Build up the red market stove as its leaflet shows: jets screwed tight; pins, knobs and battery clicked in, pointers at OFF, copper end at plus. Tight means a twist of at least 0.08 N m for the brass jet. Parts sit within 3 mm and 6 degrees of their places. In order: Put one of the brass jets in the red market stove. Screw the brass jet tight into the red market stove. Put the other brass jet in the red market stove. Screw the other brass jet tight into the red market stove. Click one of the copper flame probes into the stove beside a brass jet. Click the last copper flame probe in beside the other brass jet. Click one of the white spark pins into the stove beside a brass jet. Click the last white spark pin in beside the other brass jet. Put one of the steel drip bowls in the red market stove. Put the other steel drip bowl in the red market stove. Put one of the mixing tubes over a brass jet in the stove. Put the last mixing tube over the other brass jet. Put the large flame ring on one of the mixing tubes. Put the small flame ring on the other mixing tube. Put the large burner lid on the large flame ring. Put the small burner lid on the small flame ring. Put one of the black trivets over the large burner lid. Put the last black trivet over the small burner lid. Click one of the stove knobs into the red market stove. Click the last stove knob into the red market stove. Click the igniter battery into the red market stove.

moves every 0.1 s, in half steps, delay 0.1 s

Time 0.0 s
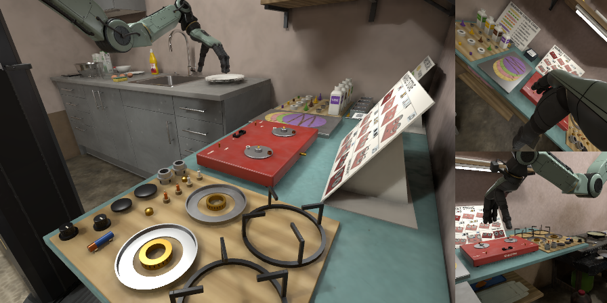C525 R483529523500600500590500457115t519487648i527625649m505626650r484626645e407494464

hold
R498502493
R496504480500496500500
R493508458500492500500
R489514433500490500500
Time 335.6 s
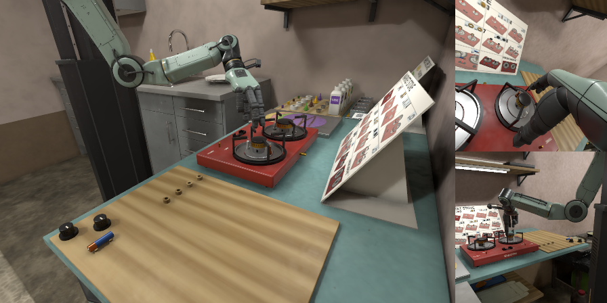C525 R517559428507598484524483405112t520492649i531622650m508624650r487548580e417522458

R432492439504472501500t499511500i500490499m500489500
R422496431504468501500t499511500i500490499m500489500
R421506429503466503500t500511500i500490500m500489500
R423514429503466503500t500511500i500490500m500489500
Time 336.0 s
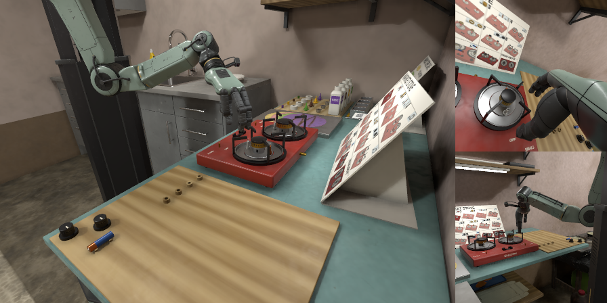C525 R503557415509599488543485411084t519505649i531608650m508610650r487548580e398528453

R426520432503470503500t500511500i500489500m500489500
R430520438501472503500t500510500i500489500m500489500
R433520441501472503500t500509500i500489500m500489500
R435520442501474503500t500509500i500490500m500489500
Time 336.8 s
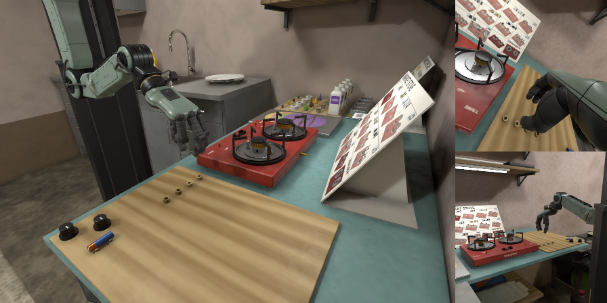C525 R473565388508600496579491439043t519525649i531586650m508587650r487548580e375529457

R435518442501472504500t500502500i500499500m500499500r499500500
R434520439501472504500t500504499i500498500m500498500r500500499
R433520437500472506500t500499501i500501501m500500501r500500501
R430522434500468506500t500499500i500501500
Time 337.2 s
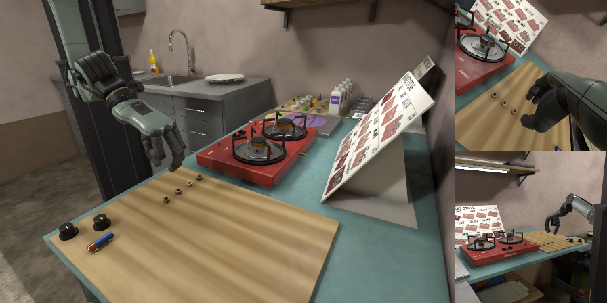C525 R458569376507600498590493457037t520528648i531584650m508585650r486548579e378530456

R426522432500466506500
R423524429500466506500
R424522432500468506500
R432520439500472506500
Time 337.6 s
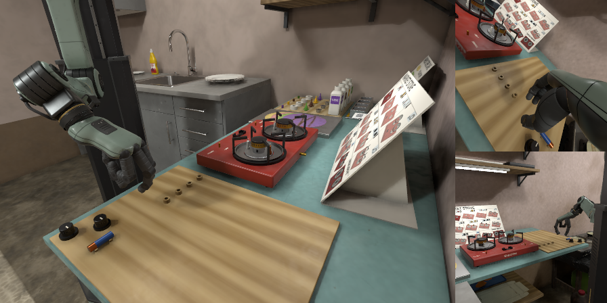C525 R442574361504600500598496481038t519528649i531585650m508585650r486548580e383529443

R445516450500476506500
R463510466500484506500
R477506480499490504500
R491502490
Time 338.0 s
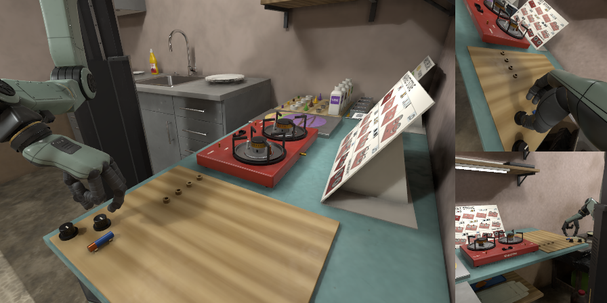C525 R430578350501600500600499498038t519527649i531585650m508585650r486548580e383527430

hold
hold
hold
hold
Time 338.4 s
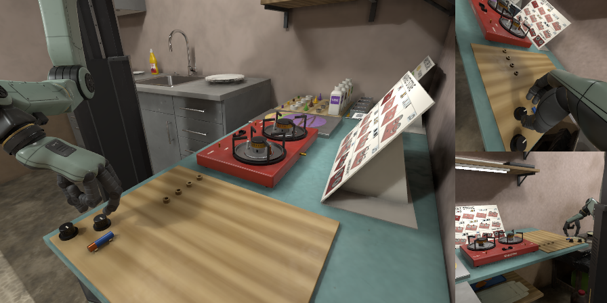C525 R428578349500600500600500500038t519527649i531585650m508585650r486548580e384526428

R500512500
R500522500
R500532500
R499534502
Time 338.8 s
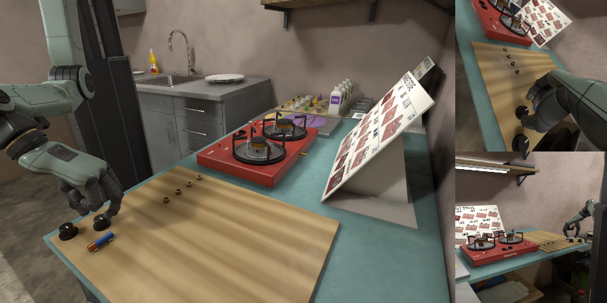C525 R428581349500600500600500500038t519527649i531585650m508585650r486548580e384526429

R500526500
R500514500
R500506500
hold
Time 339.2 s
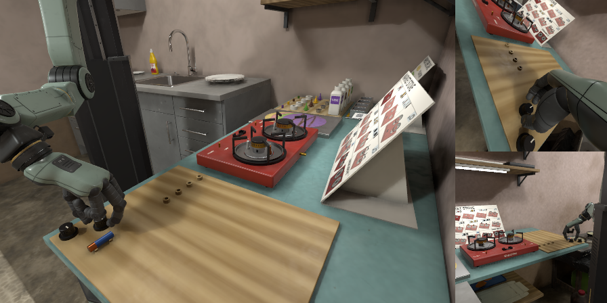C525 R428586349500600500600500500038t519527649i531585650m508585650r486548580e384526429

hold
Rt500501500i500499500m500498500
Rt500505500i500496500m500494500
R500500500502500501500
Rt500504500i500496500m500494500
Rt500504500i500496500m500494500
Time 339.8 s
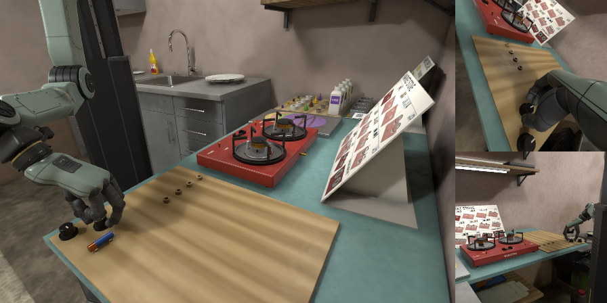C525 R428586349500600500600500500033t520530649i531582650m508581650r486548580e384526428

Ri500496500m500494500
Rt500504500i500496500m500494499
Rt500504500i500496500m500494499
Rt500499500i500496500m500499499
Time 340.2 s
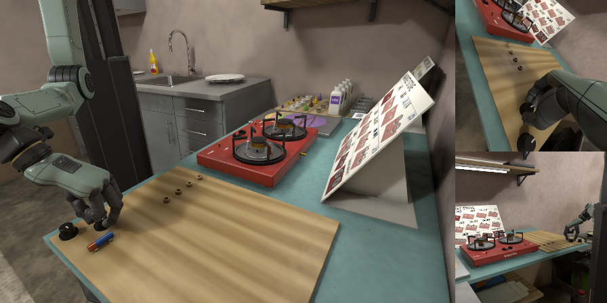C525 R428586349500600501600500500022t520534649i531577650m508574650r486548580e384526428

Ri500496500
Ri500495500
Ri500495500
Rt500505499i500499500m500499500
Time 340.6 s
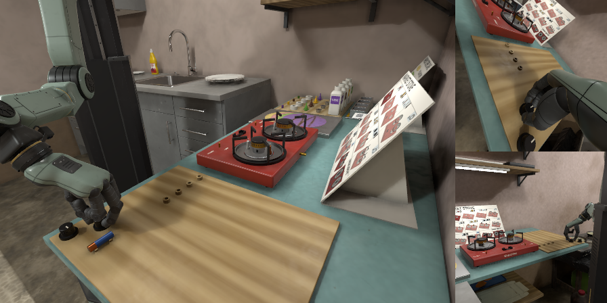C525 R428586349500600501600500500021t520533649i531573650m508573650r486548580e384526428

Rt501511498i499498499m500497499r500500497
R500494500r500500496
R500488500m499496499
R500480500t501510498i499495498m499495498r500500496
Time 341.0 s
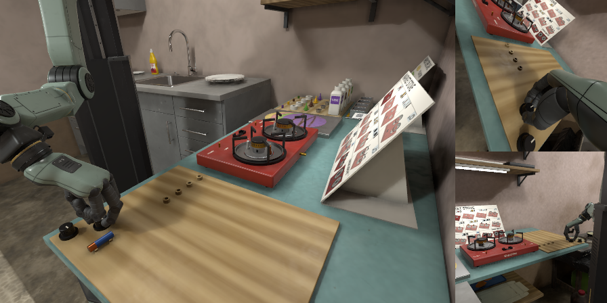C525 R428586349500600501600500500018t520535649i531573650m508573650r486548577e384526428

R499474502t501511497i499493498m499494498
R500476500r500500497
R500482500t501512497i499493498m500494498r500501497
Rr500501497
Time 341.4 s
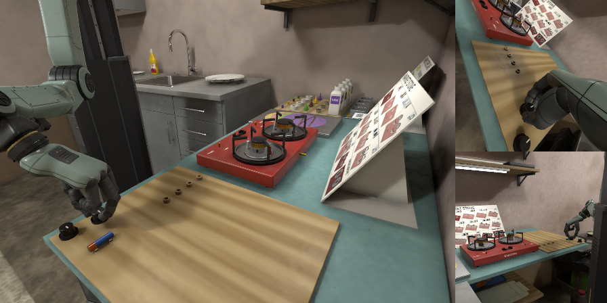C525 R428581349500600500600500500017t520536648i531572650m507572650r487548573e384526428

R500498500
Rr500501497
hold
hold
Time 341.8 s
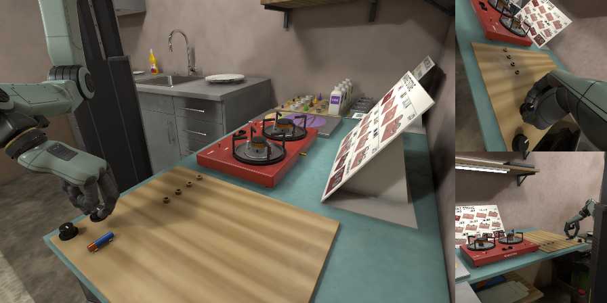C525 R428580349500600501600500500017t520536649i531572650m508572650r486550570e384526428

R506498508t500512497r500502499
R514496520
R528492537
R541490554
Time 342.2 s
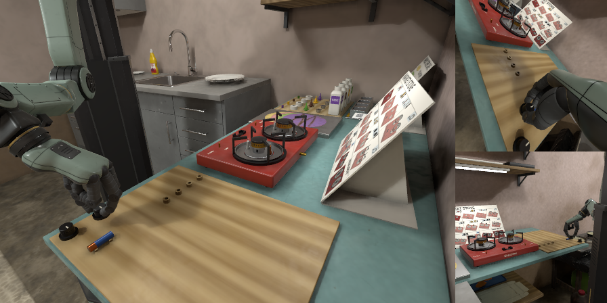C525 R430579351500600501600500500017t519536648i531572650m508572650r486552568e384527430

R552486571
R559484581t501513497i499493498m500493498
R564482585m500493497
R564484585499498497500t501515496i498492497m500492497
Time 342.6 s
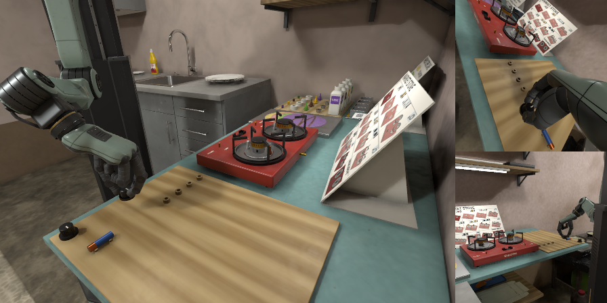C525 R441576366499600500600501500017t519536648i531572650m508572650r486552568e384529441

R563484587t501517495i498491497m500492496
R565484588t502518495
R565482588m499492496
R563482587
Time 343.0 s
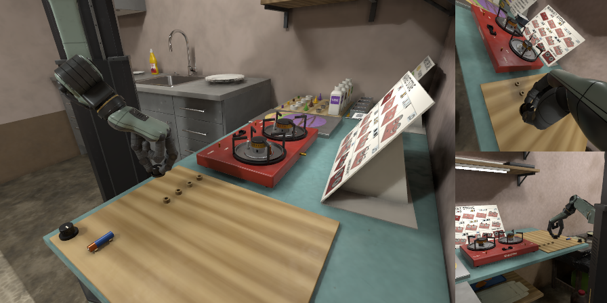C525 R455573385499600499600501501017t519536649i531571650m508572650r486552568e381529452

R564482585
R566484586
R566484586501498496500
R564482585
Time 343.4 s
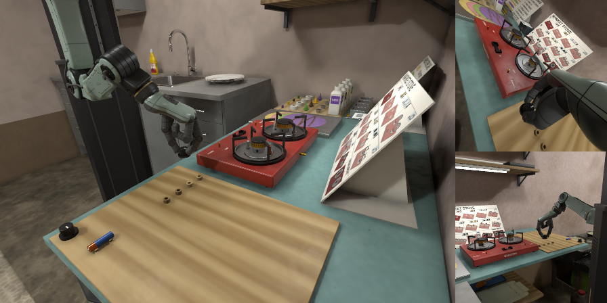C525 R469569404499600499600501501016t520536649i531571650m507571649r486552568e378530456

R563482587
R566484586
R566484586
R568486587
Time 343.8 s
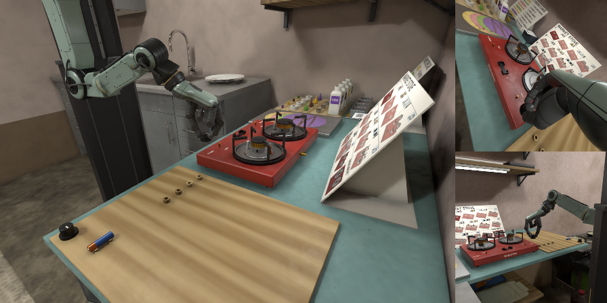C525 R483565423500600499600500502016t520536649i531571650m507571649r486552568e378530455

R567488588
R565490588501498496500
R566492586
R566492586
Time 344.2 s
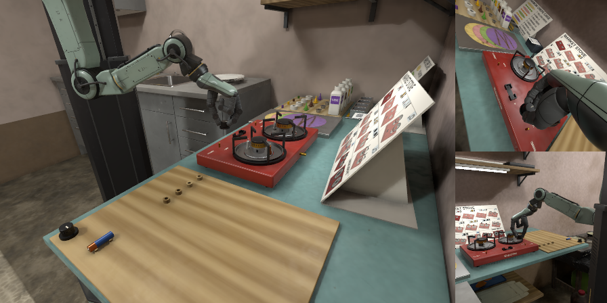C525 R498562442501600499600499502016t520536649i531571650m507571649r486552568e386529453

R568492587
R567492588
R565494588
R562496585
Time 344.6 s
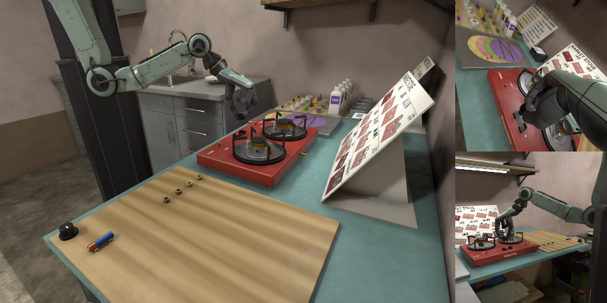C525 R512561461501600499600499502016t520536649i531571650m507571649r486552568e399528455

R554502571
R544510557
R529528538
R516542520501500496500t500517495
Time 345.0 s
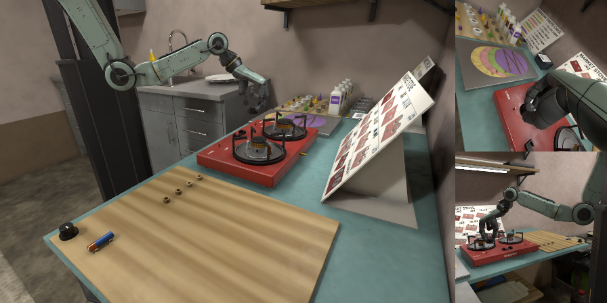C525 R524562477501600499600499503016t520536649i531571650m507571649r486552568e411524459

R506540506
R501528498
R499514497t500515496i499493497m500493497
Rt500512497i499494498m501494498r500500499
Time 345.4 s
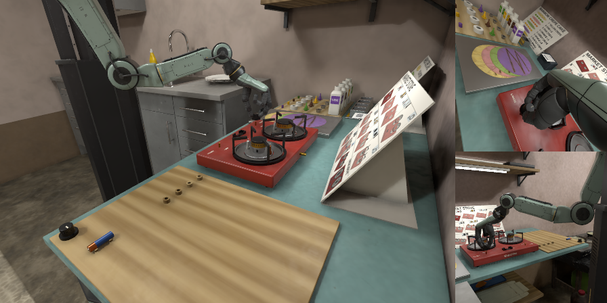C525 R527569480503600500600497502016t519536649i531571650m507572649r486552568e411524460

hold
hold
Rt501512497
hold
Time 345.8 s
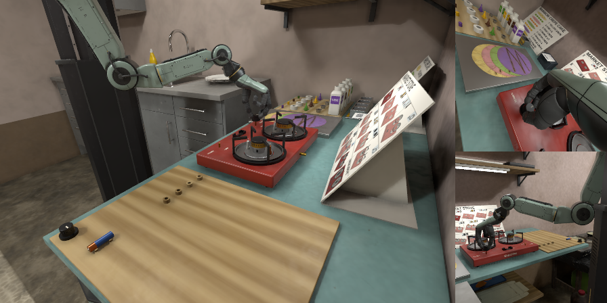C525 R527570480503600500600497502017t519536649i531571650m509572650r486552567e411524460

hold
R500504500499500504500
R500508500496502505500
R499508502
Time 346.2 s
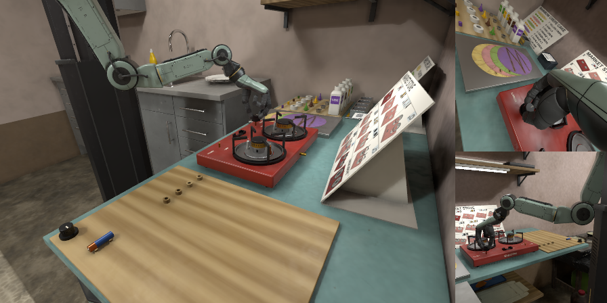C525 R527570480503600500600497502017t519535649i531571650m509572650r486552567e411524460

R499508502
R500508500
R501506498
hold
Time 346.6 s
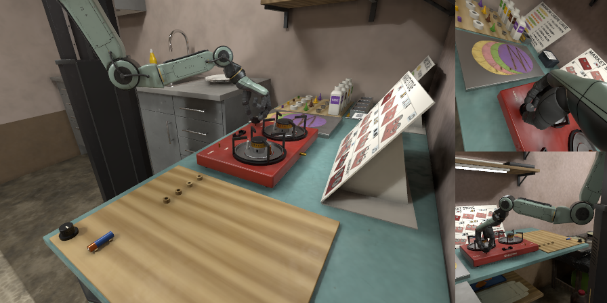C525 R527572480501600498600499502017t519535649i531571650m509572650r486552567e412524460

R500500500
hold
hold
R500504500
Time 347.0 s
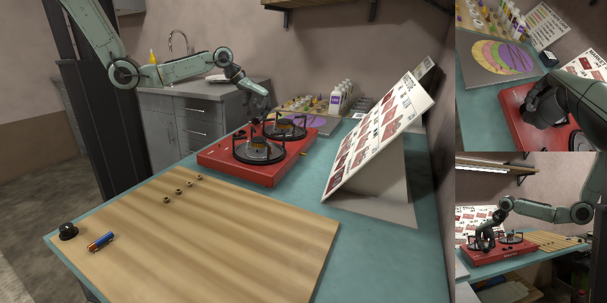C525 R527573480501600498600499502017t519535649i531571650m509572650r486552567e412524460

R500510500
R500514500
R500516500
R500514500
